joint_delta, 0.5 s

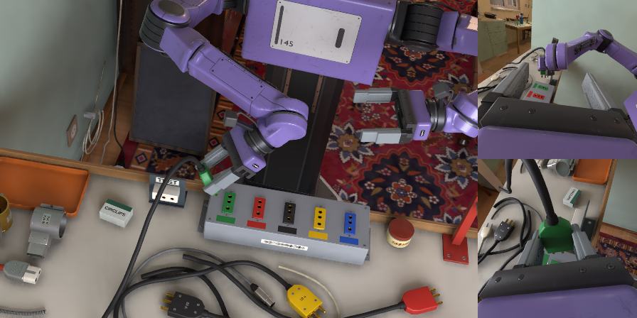R joints 107 18 77 87 -56 -145 -2, 580 -150 1033, 36 -65 -67, -87 -50 1, 49. L joints 137 75 53 118 15 -43 112, 475 128 1197, 24 -97 -7, -97 -24 2, 94. Torso joints 708. Camera 1561 0 2244, -65 -6 -75, -20 97 10

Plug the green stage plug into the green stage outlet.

R579222236275795419693490 L501500500500500500501500
